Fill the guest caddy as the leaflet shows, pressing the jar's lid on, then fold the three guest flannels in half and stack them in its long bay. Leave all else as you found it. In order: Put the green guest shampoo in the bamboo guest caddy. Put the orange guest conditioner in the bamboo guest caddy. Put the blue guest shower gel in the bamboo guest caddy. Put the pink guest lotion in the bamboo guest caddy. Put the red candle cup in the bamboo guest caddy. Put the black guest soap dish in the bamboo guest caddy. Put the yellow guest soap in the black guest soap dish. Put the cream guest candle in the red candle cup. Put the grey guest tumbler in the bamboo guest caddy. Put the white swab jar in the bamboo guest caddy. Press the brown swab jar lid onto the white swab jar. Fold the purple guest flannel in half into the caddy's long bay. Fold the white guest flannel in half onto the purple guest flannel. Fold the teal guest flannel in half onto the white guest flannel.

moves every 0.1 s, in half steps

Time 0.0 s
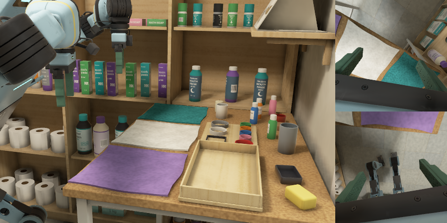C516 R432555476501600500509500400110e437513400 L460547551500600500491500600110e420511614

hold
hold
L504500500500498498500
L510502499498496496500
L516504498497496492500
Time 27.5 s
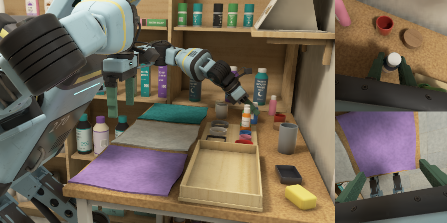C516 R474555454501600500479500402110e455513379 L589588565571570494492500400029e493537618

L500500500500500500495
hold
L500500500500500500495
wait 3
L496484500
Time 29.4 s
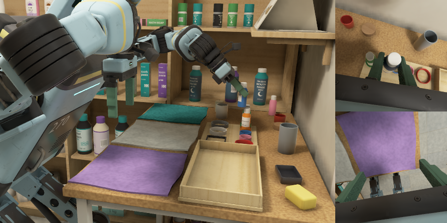C516 R473555454501600500479500402110e455513380 L569563529569571488483500402028e498522607

L513548426500512500500
L514562454
L508560479
L504546494e508518494
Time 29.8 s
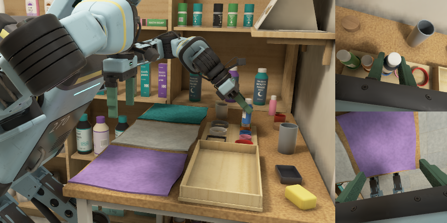C516 R474555454501600500479500402110e455513380 L572575521569571485478500402028e504527600

L500530500e504510498
L500514500e499500503
Le499502503
hold
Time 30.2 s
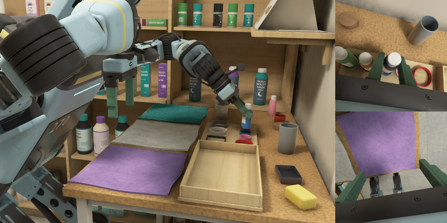C516 R474555454501600500479500402110e455514379 L572578521569571485478500402028e505528599

hold
hold
L498504501
L498510501
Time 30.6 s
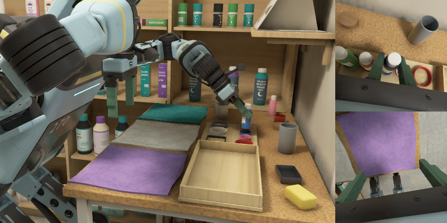C516 R474555454501600500479500402110e455514380 L572578521569571485478500402028e505528599

L501512502
L501510502499502498500
L500510500
L498512501
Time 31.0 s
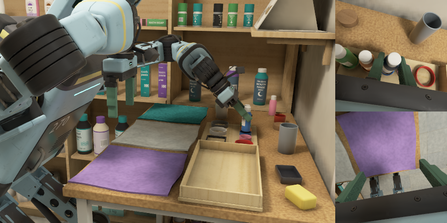C516 R474555454501600500479500402110e455514380 L572581521569570484478500403028e505530600

L499512498
L500510500
L500510500
L500510500
